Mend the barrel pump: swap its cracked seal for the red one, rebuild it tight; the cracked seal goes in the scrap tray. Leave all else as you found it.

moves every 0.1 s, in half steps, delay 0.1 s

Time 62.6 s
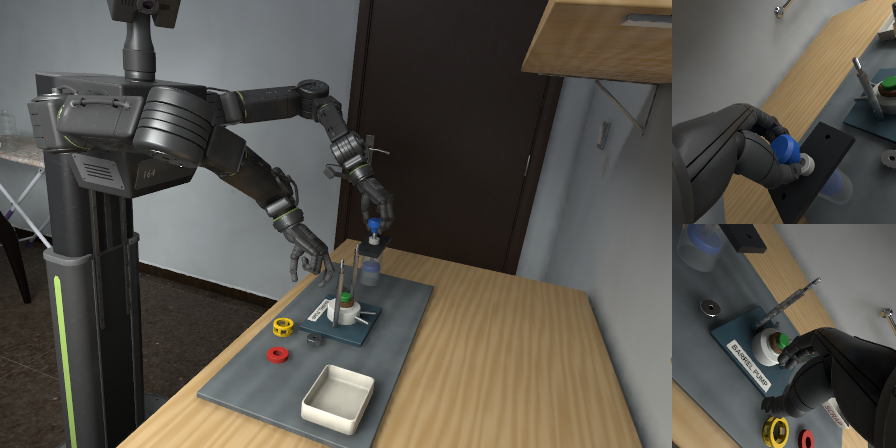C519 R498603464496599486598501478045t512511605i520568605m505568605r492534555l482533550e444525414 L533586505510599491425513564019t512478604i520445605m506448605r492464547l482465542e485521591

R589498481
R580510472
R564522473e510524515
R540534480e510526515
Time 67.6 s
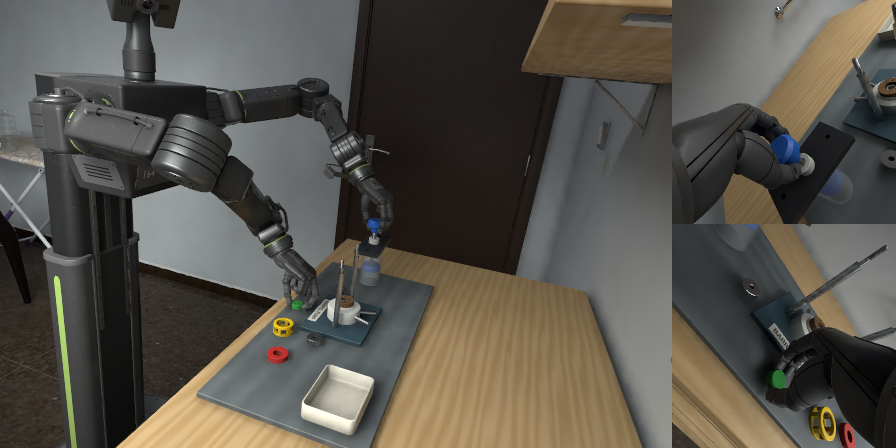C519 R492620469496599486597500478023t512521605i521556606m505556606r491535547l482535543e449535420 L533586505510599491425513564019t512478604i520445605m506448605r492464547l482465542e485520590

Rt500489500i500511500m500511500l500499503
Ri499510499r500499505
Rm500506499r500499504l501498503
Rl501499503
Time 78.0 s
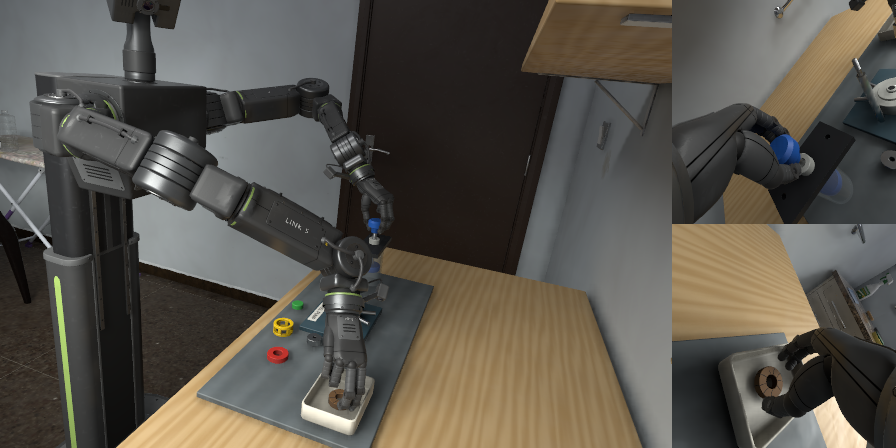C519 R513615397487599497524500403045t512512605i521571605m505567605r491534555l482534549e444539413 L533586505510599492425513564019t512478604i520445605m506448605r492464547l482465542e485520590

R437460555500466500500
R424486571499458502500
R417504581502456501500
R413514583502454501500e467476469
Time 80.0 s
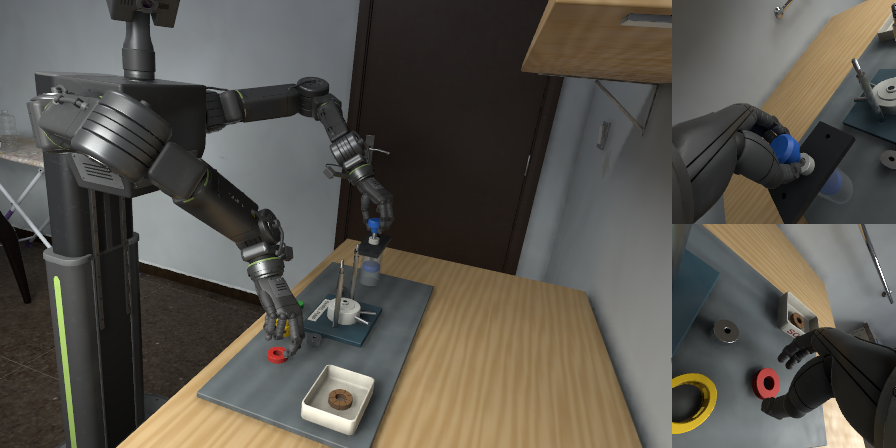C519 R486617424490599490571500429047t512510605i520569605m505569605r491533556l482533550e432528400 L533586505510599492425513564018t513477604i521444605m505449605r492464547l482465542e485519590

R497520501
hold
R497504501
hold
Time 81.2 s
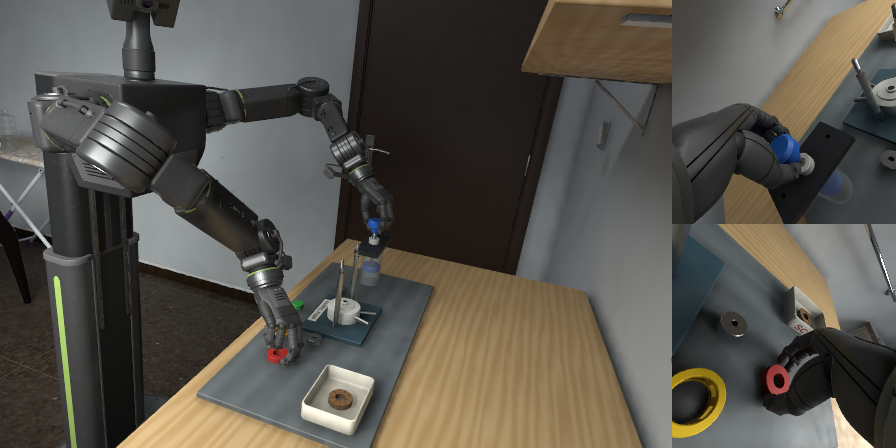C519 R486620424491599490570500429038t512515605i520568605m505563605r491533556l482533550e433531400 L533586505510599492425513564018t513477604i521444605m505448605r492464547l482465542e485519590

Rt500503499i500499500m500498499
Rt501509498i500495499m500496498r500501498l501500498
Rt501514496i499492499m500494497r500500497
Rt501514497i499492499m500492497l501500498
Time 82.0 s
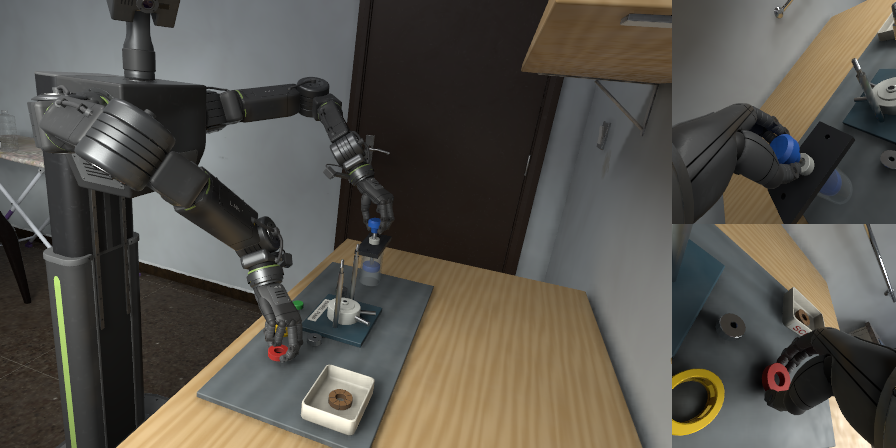C519 R486618424490599490571500429031t514519604i519563605m505561605r492534552l483533547e433529400 L533586505510599492425513564018t513477604i520444605m505449604r492464547l482465542e485519590

R505440584500470500500i500499500r500500498l500500498e522460527
R510452609500462500500r500500498e535470541
R516464624500456500500t499509498r500501498l500501498e544482550
R522474629500452500500e550490560
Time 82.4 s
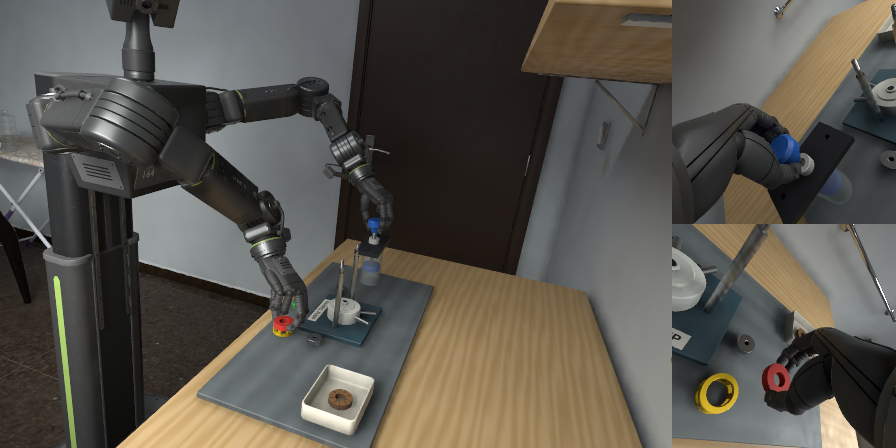C519 R487608435492599489579500439031t513519604i519563605m505561605r492533550l482533545e435523403 L533585505510599492425513564018t513477604i520444606m505449604r492464547l482465542e485519590

R533480630500452500500e551494565
R539486627501452498500t499510498r500501499l500501499e552498573
R554492608501456498500t499512498i500497500m500491498
R571498580501464498500t499513497m500490497
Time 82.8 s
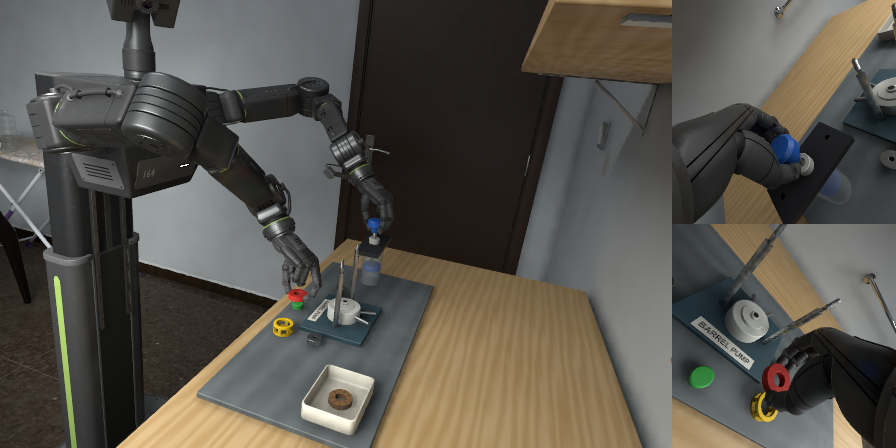C519 R493605455495599487592500462031t513519604i519563605m505561605r492534548l482534543e443521413 L533586505510599492425513564018t513477604i520444606m505449604r492464547l482465542e485519590

R583504539503476499500r500501499l500501500e525532534
R588510504e515544515 Lt500490498m500502499
R584510481503494499500e508552502
R576512472501498498500e504554497
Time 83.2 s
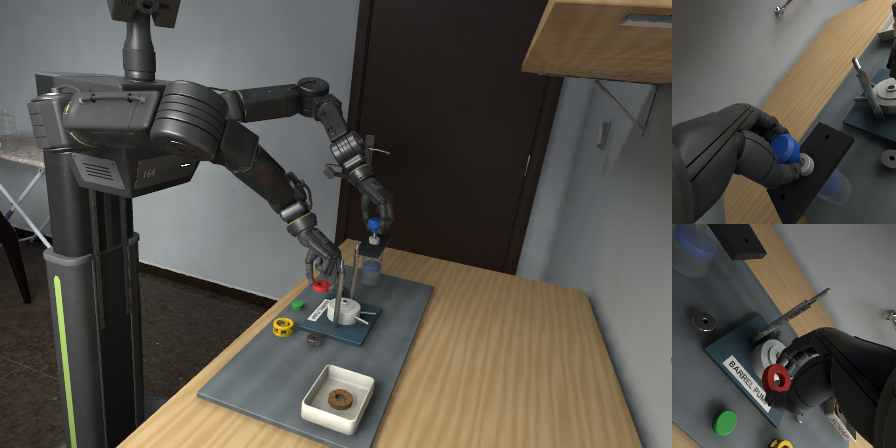C519 R505605465497599486597500477031t512519604i520563605m505562606r492536547l482535543e448524420 L533586505510599491425513564018t513477604i520444606m505449604r492464547l482465542e485519590

R554508474e504546500
hold
hold
R501500494t499508499i500499500m500492498
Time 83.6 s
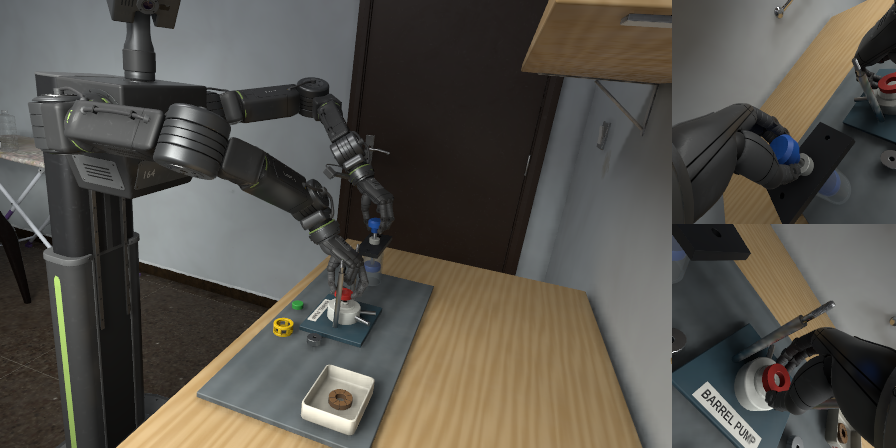C519 R515607462497599487598500478031t512519604i520563605m505562606r492536547l482535543e448531420 L533586505510599491425513564019t512478604i520444606m505449604r492464547l482465542e485519590

hold
Rt499509498
Rt499508498i501500500
Rt499506499i500501500m500494498
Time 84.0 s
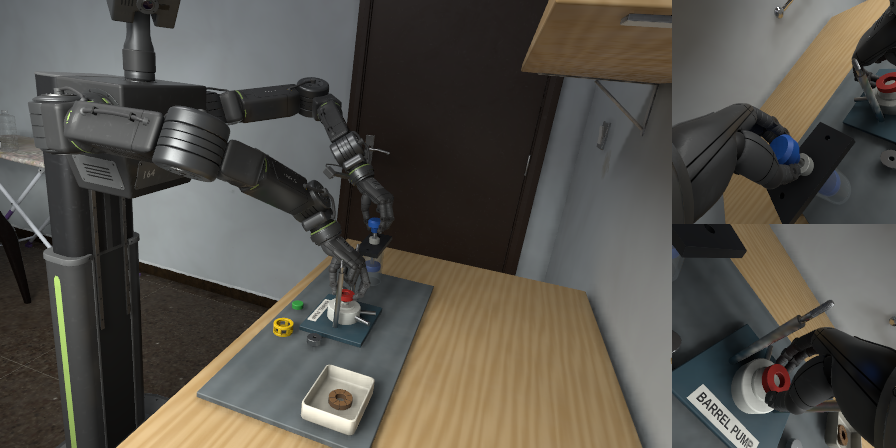C519 R516607461497599487598500478031t512518605i520563605m505562606r492536547l482535543e448531420 L533586505510599491425513564019t512478604i520444605m505449604r492464547l482465542e485519590

Rt500505499i500501500
R498502499i499500500r500500501l501499501
R497506501i500499500
R497512501m500495499
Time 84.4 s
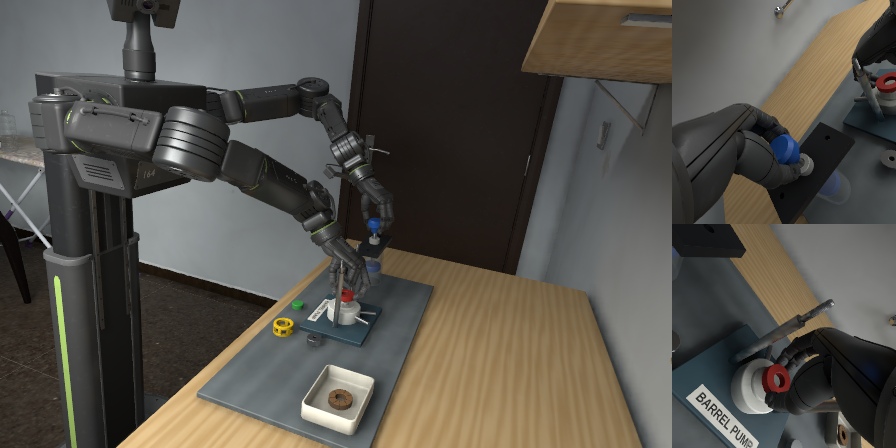C519 R516607461497599487597499478032t512518604i520564605m505561605r492536547l482535543e448531420 L533586505510599491425513564019t512478604i520444606m505449604r492464547l482465542e485519590

R497516501
R498516499
hold
hold
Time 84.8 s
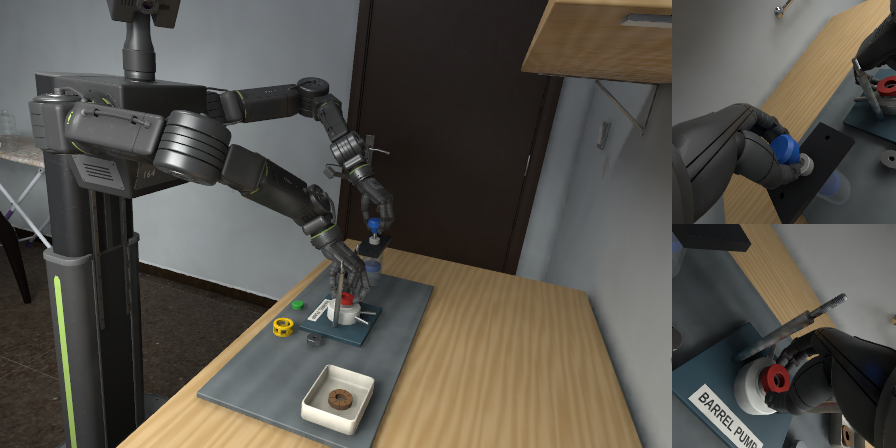C519 R516610461497599487597500478032t512518604i520563605m505562606r492536548l482534544e449533420 L533586505510599491425513564019t512478604i520444606m505449604r492464547l482465542e485519590

R496502500t500506499m500494498 Lt503490498
Rt500508499i500499500m500493498
Rt500509499i500498500
Rt500511498i500497499m500492498r499500499
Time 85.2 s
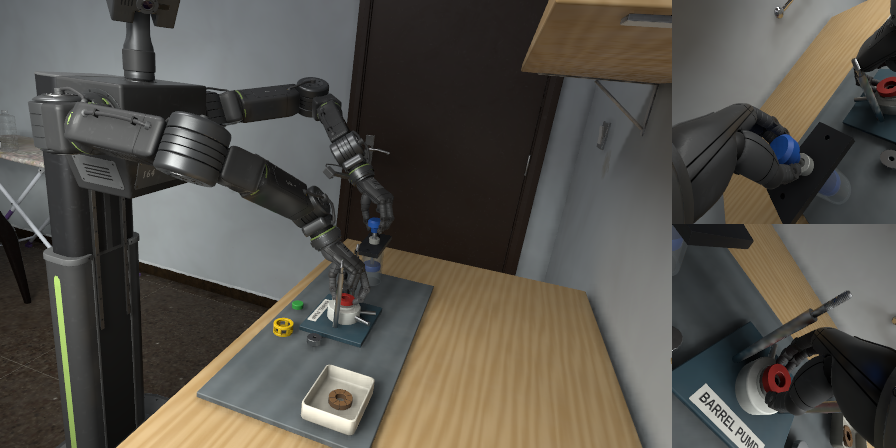C519 R516610461498599486598499478032t512518604i520563605m505561605r492536548l482534544e449533420 L533586505510599491425513564019t513478604i520444606m505449604r492464547l482465542e485519590

Rt501512497i499497499m500491497l500501499
hold
Rt500506499i500499500m500496499
Rt500500501i501500500m500500501r501500501l500499501 Lt500489497i499509497
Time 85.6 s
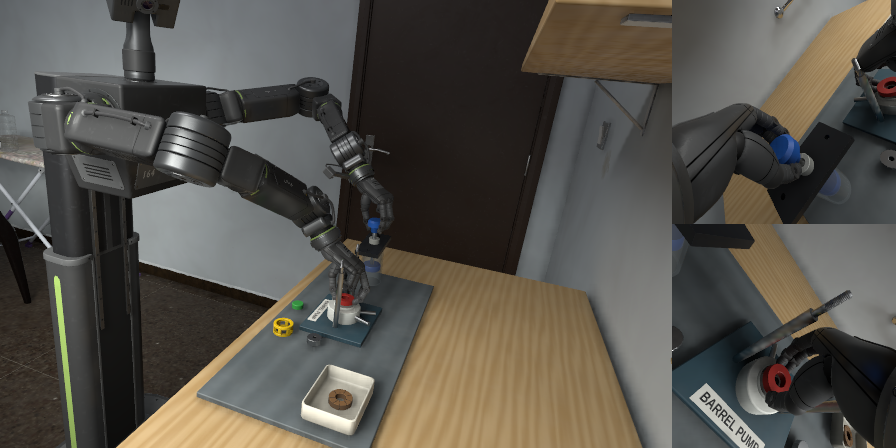C519 R516610461498599486598499478031t512518604i519562605m505561605r491536547l482535543e449533420 L533586505510599491425513564019t513478604i520444606m505449604r492464547l482465542e485519590

Rt500499500i501501500m500501500
Rt500499500i500502500m500502500
Rt500498500i500503501m500502500
Rt500497500i500503500m500503500
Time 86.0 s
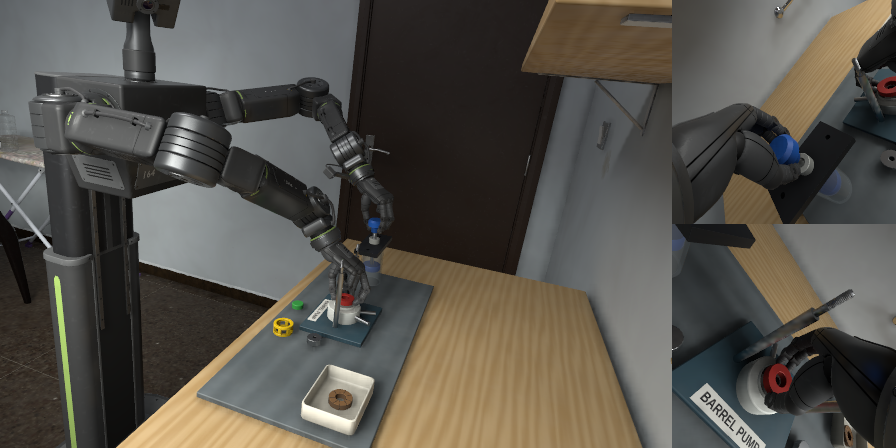C519 R516610461497599487598499478034t512516604i520563605m505563605r492536548l482534544e449534420 L533586505510599491425513564018t512477604i520445605m505449604r492464547l482465542e485519590

Rt500498500i500501500m500502500
Rt500498500r499500501l501499502
Rt501499500r499500503l501498503
R496496498r500499503l500499504
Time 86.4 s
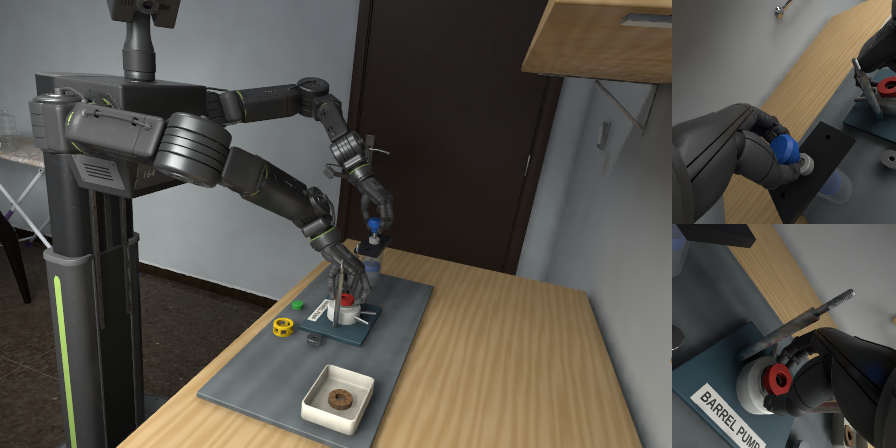C519 R516610461497599487598500478039t512514605i520566605m505565605r492535549l482534544e449534420 L533586505510599491425513564018t512477604i520445605m505449604r492464547l482465542e485519590

Lt502490498
Rr500498503l500500502
R496488498503500499500
R496476495508500497500r500499502l501500501
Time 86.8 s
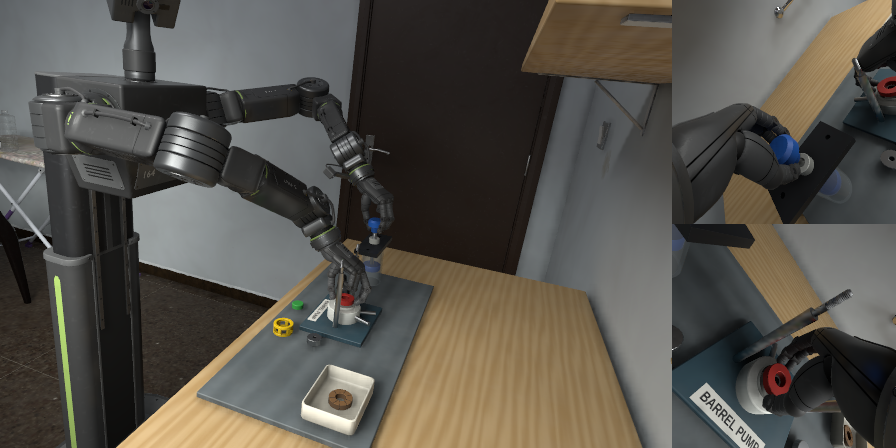C519 R516610461497599487597499478039t513513605i520566605m505565605r492534552l482533548e449533420 L533586505510599491425513564018t512477604i520445605m505449604r492464547l482465542e485519590

R497474494510500498500r500500502l500500501
Rl500500501
R497490496
hold
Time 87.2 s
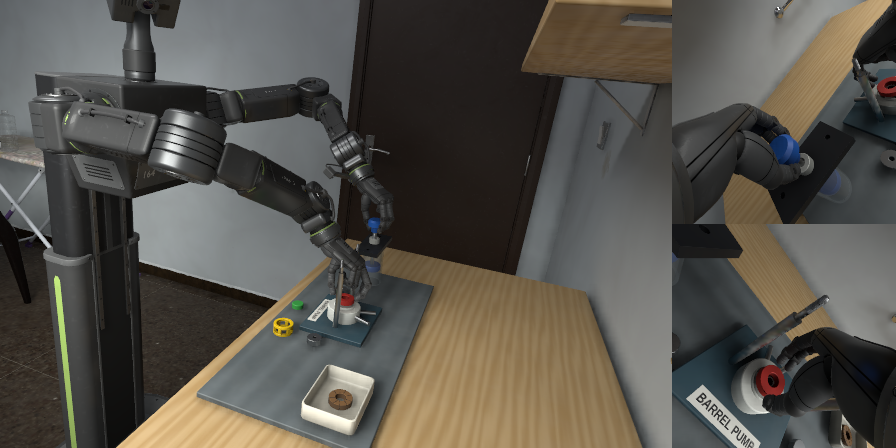C519 R516607461498600491597500478039t513513605i520566605m505565605r492533555l482532549e447532418 L533586505510599491425513564018t512478604i520445605m505449604r492464547l482465542e485519590

hold
hold
hold
Rt500503500i500497500m500496500
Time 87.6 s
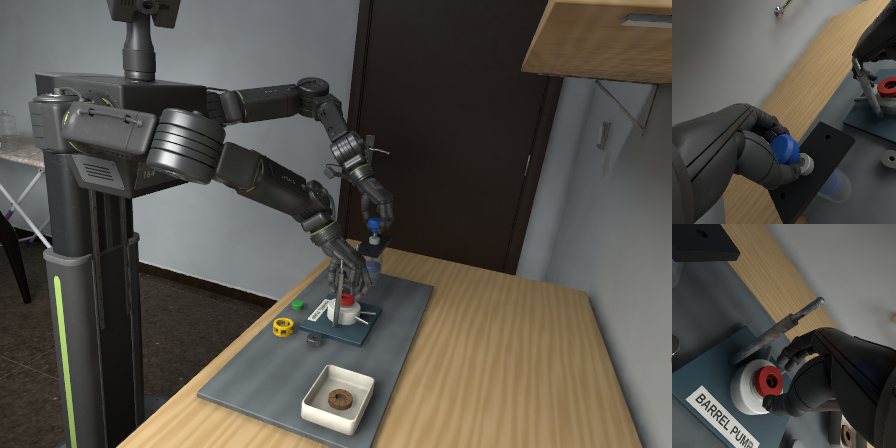C519 R516607461498600491597500478039t513513605i520566605m505565605r492533555l482532550e447532417 L533586505510599491425513564018t512478604i520445605m505449604r492464547l482465542e485519590

Rt500509500i500491500m500491500
Rt500512500i500488500m500488500
Rt500504500i500496500m500497500
Rt500506499i499498500m500497499r500501499
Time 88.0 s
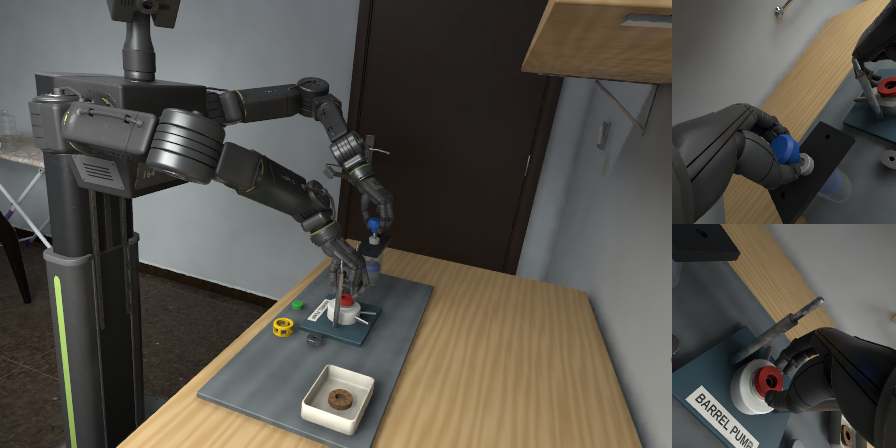C519 R516607460498600491597500478024t513521605i520558605m505557606r492533555l482532550e447532417 L533586505510599491425513564018t512478604i520445605m505449604r492464547l482465542e485519590

Rt500501500i500497500m500497500r500501500
Rt500503500i500495500m500496500
Rt500501500i500499500m500499500r500500501
Rt501508498i499496499m500496499r500500499l500501499
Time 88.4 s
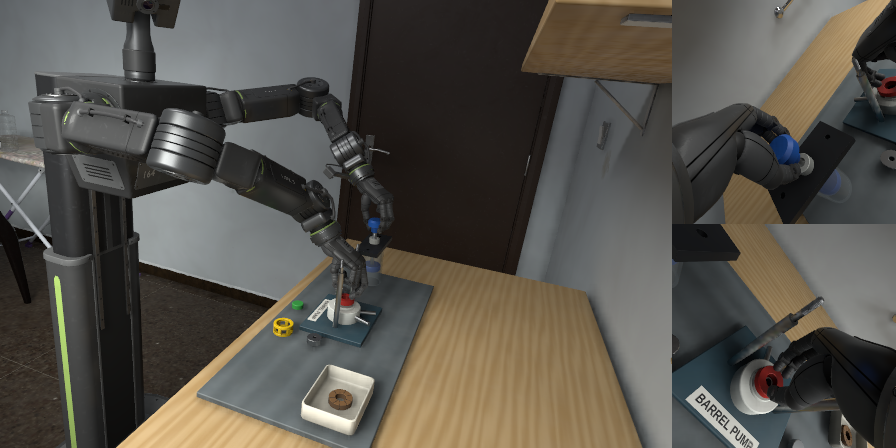C519 R516607460498600491597500478016t513525604i520553605m505553605r492534555l482532550e447532417 L533586505510599491425513564018t512478604i520445605m505449604r492464547l482465542e485519590

Rt500501500i500499500m500499500r500500501l501500500
Rt500505499i500497499m500497499r500500499
Rt499498501i500501500m500501500r500500501l500500501 Lt503489498i498509498
hold
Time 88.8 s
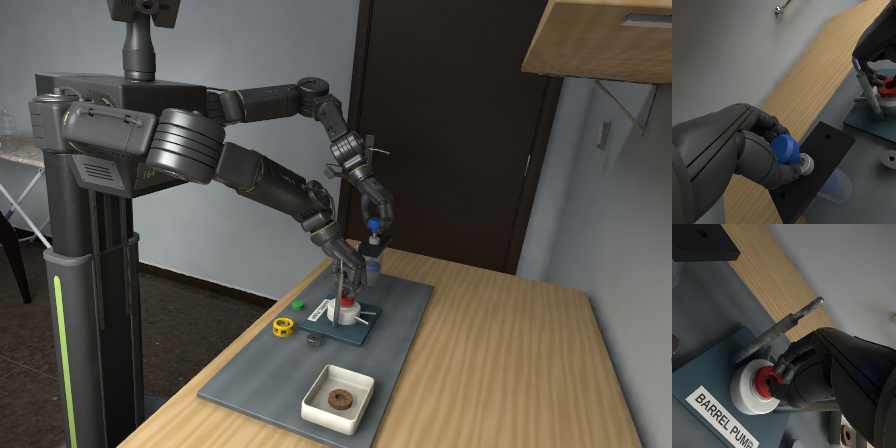C519 R516607461498600491597500478010t513529604i520551605m505551605r492534555l482533550e447532417 L533586505510599491425513564018t512478604i520445605m505449604r492464547l482465542e485519590

R498508499i500501501
R498516499
R496520498
R496524498
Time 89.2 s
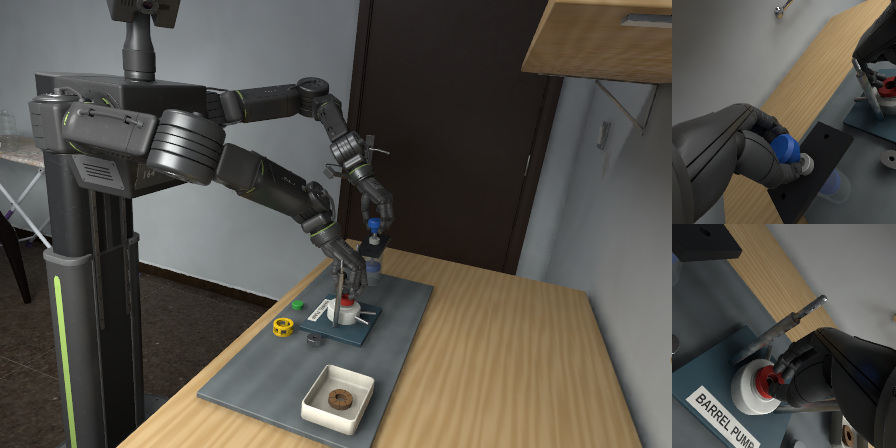C519 R516607461498600491598500478012t512527604i520551605m505552605r492534556l482533550e447533417 L533586505510599491425513564019t513478604i520444605m505449604r492464547l482465542e485519590

R496530498
R496534498i501501500 Lt500490497
Rt501499500
Ri501502501
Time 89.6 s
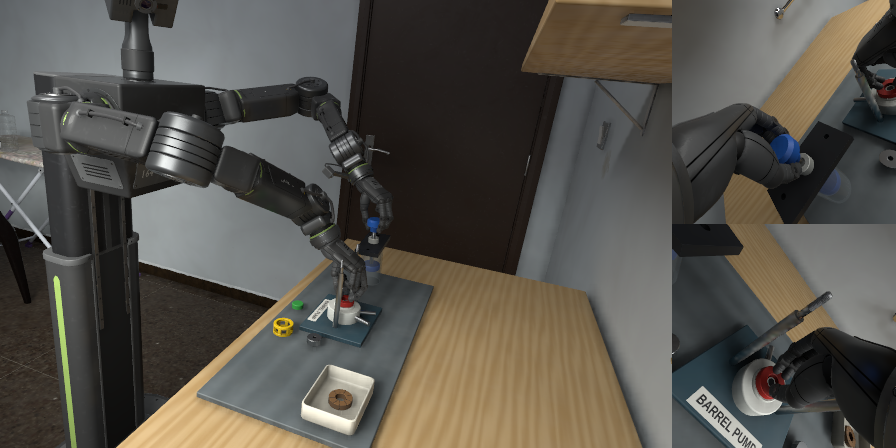C519 R516608461499600491597499478011t511527604i519550605m505552605r492534556l482533550e447534418 L532585505510599491425513564019t513477604i520444605m505449604r492464547l482465542e485519590

R496530498t502499501
Rt502504499i500501500m500499499r500500499
Rt502510498i500498500m500496499r500500497l500500498
Rt503514496i499495499m500494498l501500498
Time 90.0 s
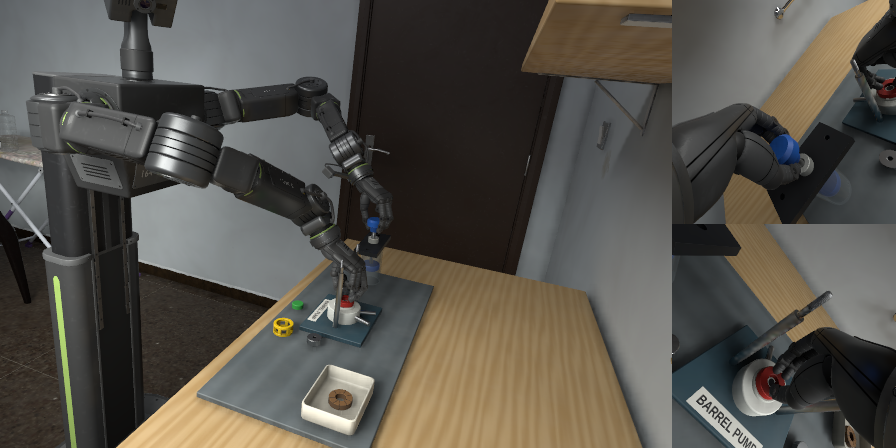C519 R516608461499600491597499478011t511527604i519550604m505552605r492534556l482533550e447534418 L532585505510599491425513564018t512477604i520445605m505449604r492464547l482465542e485520590

Rt503514496l501500498
Rt501493502i501503502m500503502r500500502l500500501
Ri502506503r500500502
Ri502508504
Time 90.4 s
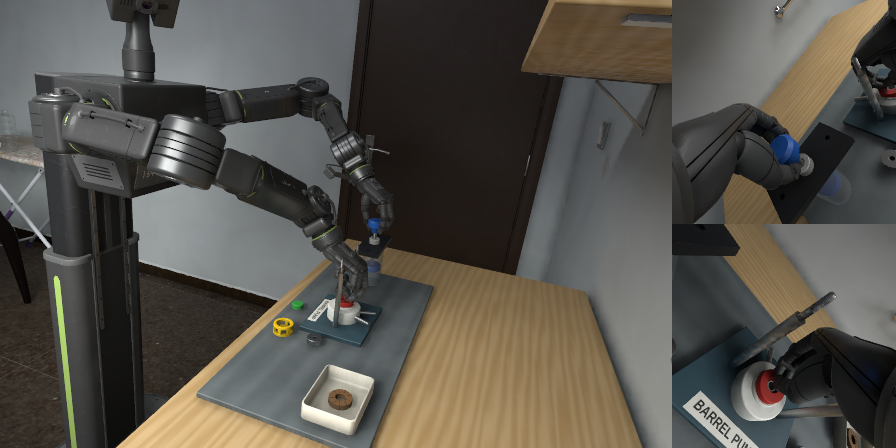C519 R517609461500600492597498477000t513536602i518546602m505547604r492534553l482533548e447534418 L533586505510599491425513564018t512477604i520445605m505449604r492464547l482465542e485520590

Ri502508504m500504502r500500501
Rt499496501m501504501
Rt499495501i502508503
R491526500t499492501i502512503m501506501
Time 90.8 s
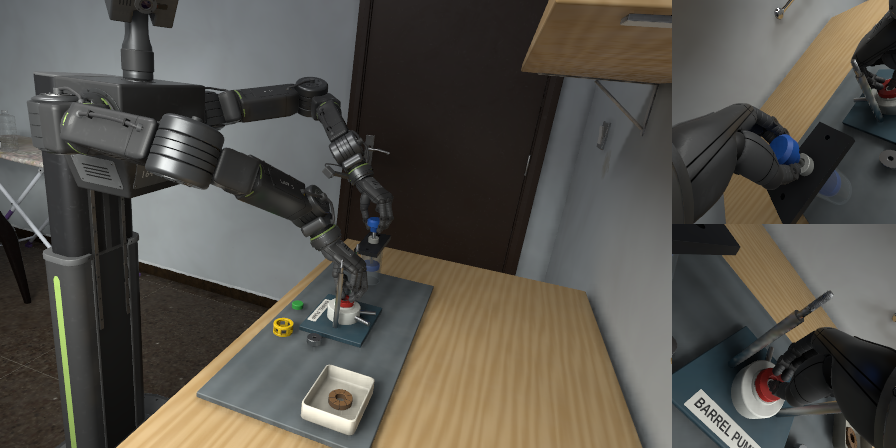C519 R517609460500600491597498477006t513530603i519548604m505550605r492534555l482533550e447534418 L532585505510599491425513564018t512477604i520445605m505449604r492464547l482465542e485520590

R491508500t499485502i502519503m500511501e504498502
R488486501t499478501i502526502m500517500e501480503
R474470507495500504500t499474501i502528502m499516500e498468499
R456462515494500503500i501520500m500506500
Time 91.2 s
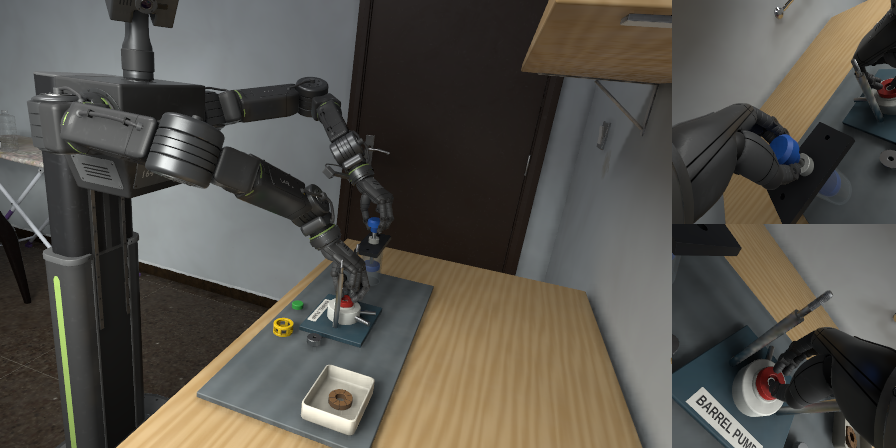C519 R516608461499600491597499478024t513523604i520557605m506561605r492534555l482533550e447533418 L533586505510599491425513564018t512477604i520445605m505449604r492464547l482465542e485520590

R430462526t500499500i499497499m500498500
R411480532495500502500t500507500i499489499m500495500
R404504533495500502500i499490500
R404526533e503496506
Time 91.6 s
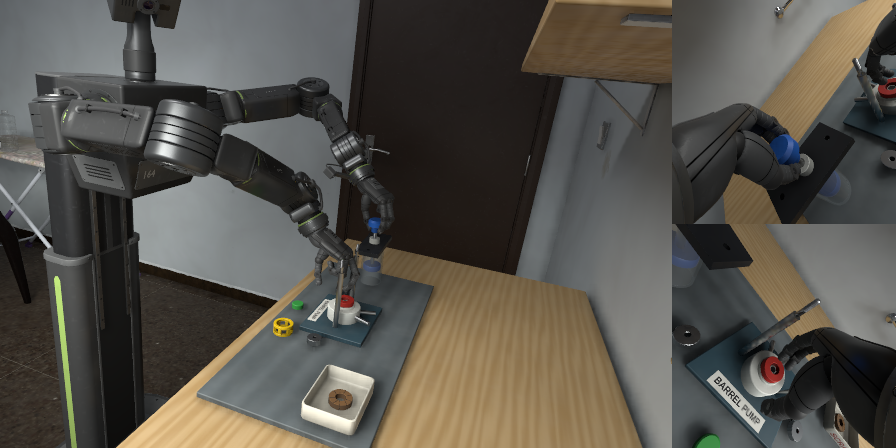C519 R508603464498599489597499478044t512510604i520569605m505566605r492534555l482533550e446529416 L533585505510599491425513564018t512477604i520445605m505449604r492464547l482465542e485519590

R416540526t500502500i500498500e510494519
R433542519e510498516
R456532511e509502514
Re505504507
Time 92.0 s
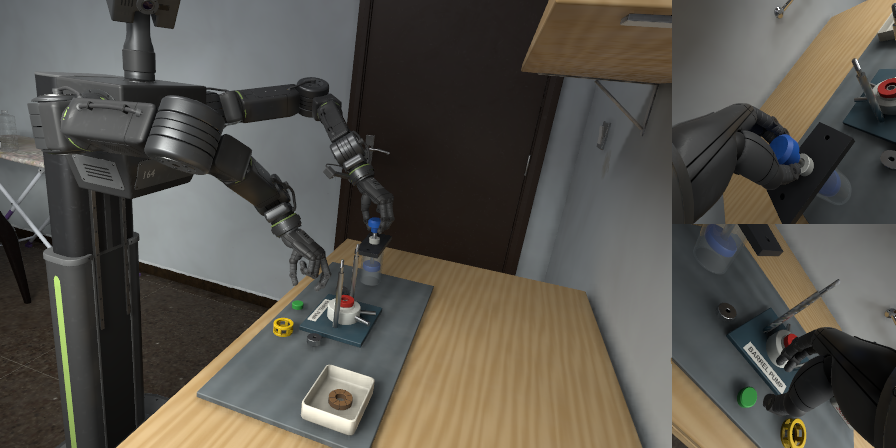C519 R494608468498599487597499478037t512514604i520564605m505564605r492534555l482533550e447528417 L533586505510599491425513564018t512477604i520445605m505449604r492464547l482465542e485519590

R487506502 Le502508501
hold
hold
hold
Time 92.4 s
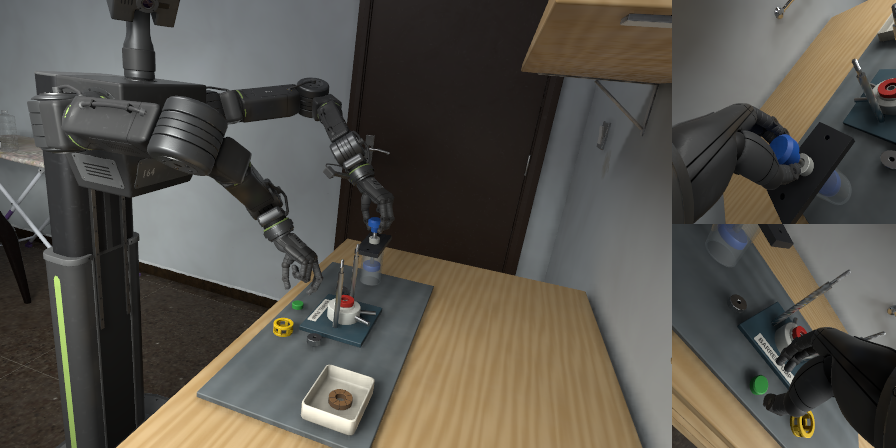C519 R491611469497599487597500478037t512515604i520564605m505564605r492534555l482533550e447528418 L533586505510599491425513564018t512477604i520445605m505449604r492464547l482465542e485520590

hold
hold
R497516496
R497530496
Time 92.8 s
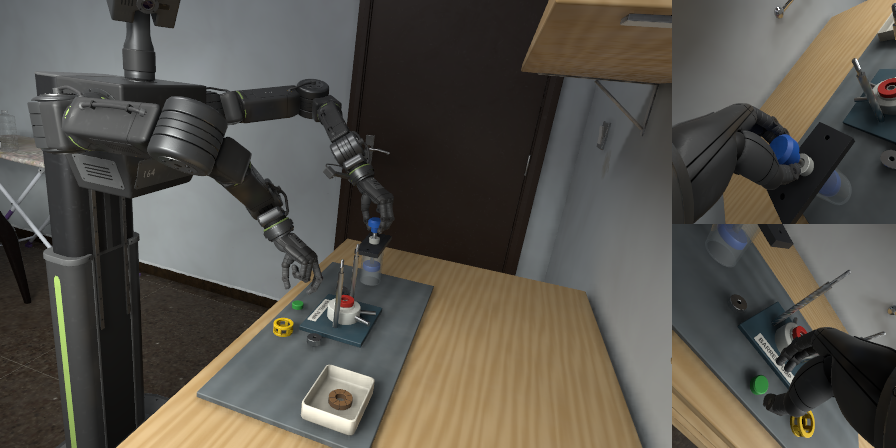C519 R491611469497599487597500478037t512515604i520564605m505564605r492534555l482533550e447528418 L533586505510599491425513564018t512477604i520445605m505449604r492464547l482465542e485521591

R497538496
R498536499
R496534498
R496530498
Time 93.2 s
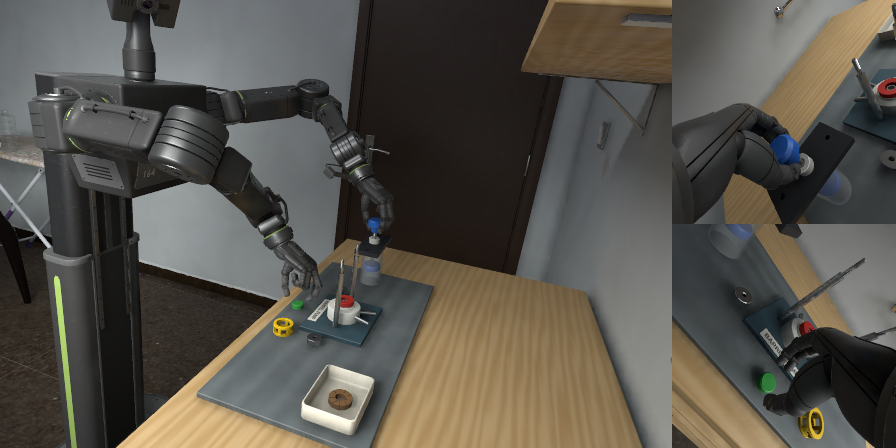C519 R491616469497599487597500478037t512515604i520564605m505564605r492534555l482533550e448532419 L533586505510599491425513564018t512477604i520445605m505449604r492464547l482465542e485521591

R496520498
hold
R498504499
hold
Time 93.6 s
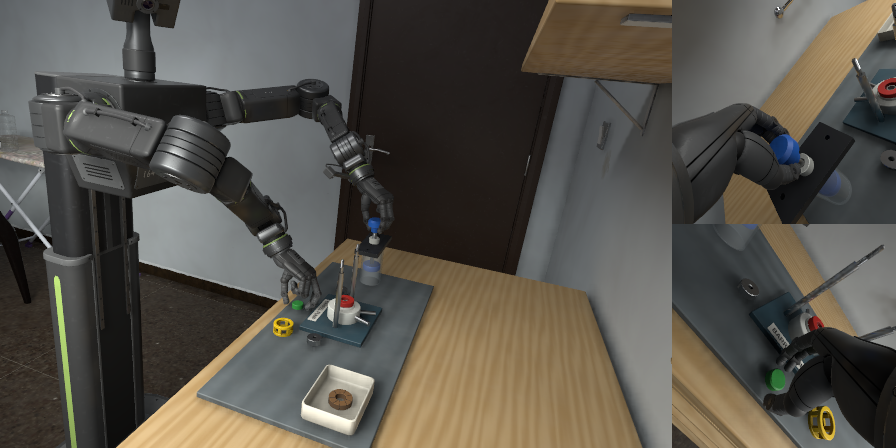C519 R491620469497599487597500478037t512515604i520564605m505564605r492534555l482533550e448535419 L533586505510599491425513564018t512477604i520445605m505449604r492464547l482465542e485521591

hold
hold
Rt500502500i500497500m500497500
Rt500504500i500495500m500495500
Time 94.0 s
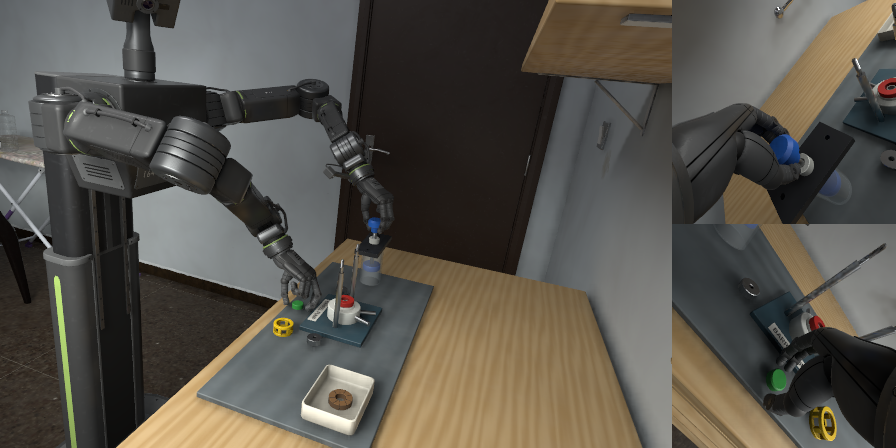C519 R491620469497599487597500478036t512515604i520563605m505564605r492534555l482533550e448535419 L533586505510599491425513564018t512477604i520445605m505449604r492464547l482465542e485521591

Rt500504500m500495500
Rt500504500i500495500m500495500
Rt500504500i500495500m500495500
Rt500504500i500495500m500495500
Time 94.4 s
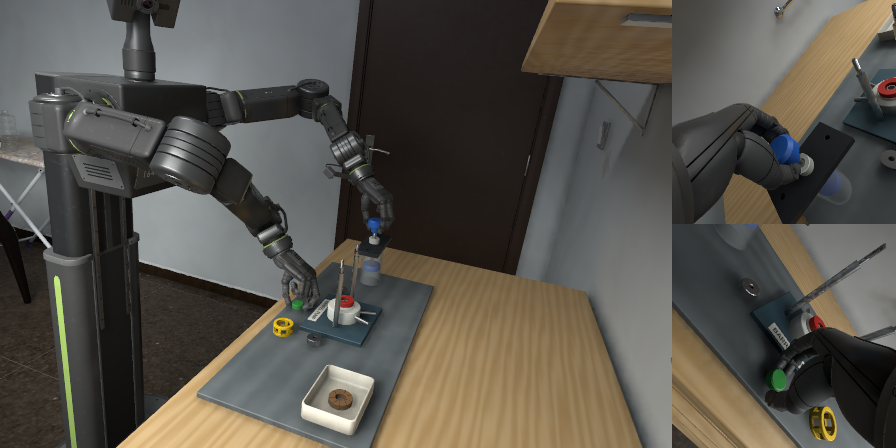C519 R491620469497599487597500478026t512519604i520557605m505558605r492534555l482533550e448535419 L533586505510599491425513564018t512477604i520445605m505449604r492464547l482465542e485521591

Rt500504500i500495500m500495500
Rt500499500i500497500m500495500
Rt500503499i499499499m500499499
Rt501509498i499498499m500498498r500500499l501500499
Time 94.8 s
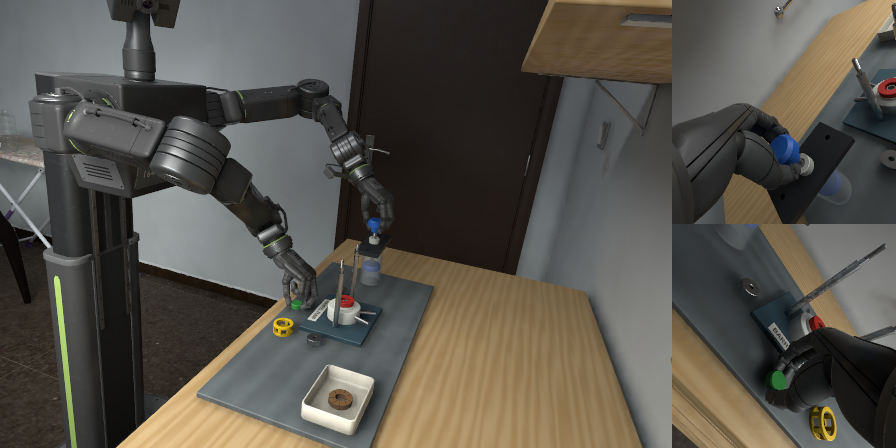C519 R491620469497599487597500478021t512519605i520553606m505553606r492534555l482533550e448535419 L533586505510599491425513564018t512477604i520445605m505449604r492464547l482465542e485521591

Rt501513497i499497499m500497498r500500497l501500498
Rt501509498m500497499
R496494500i500495499m500496499r500500498l500500498
R497470501r500500498l500500498e498478499
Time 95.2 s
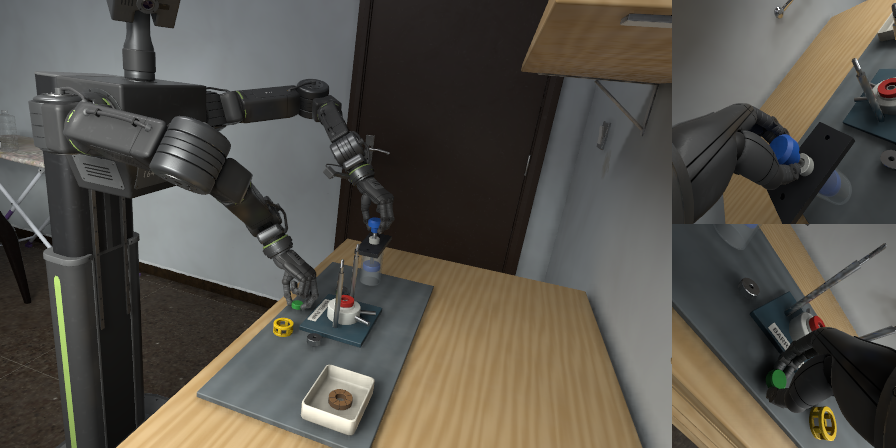C519 R491620469497599487597500478019t513522604i520554605m505554605r492534553l483533548e448535419 L533586505510599491425513564018t512477604i520445605m505449604r492464547l482465542e485521591

R500442500r500500498e495458493
R513414498r500500498l500500498e494440495
R529404493
R553426485r500500498l500501498
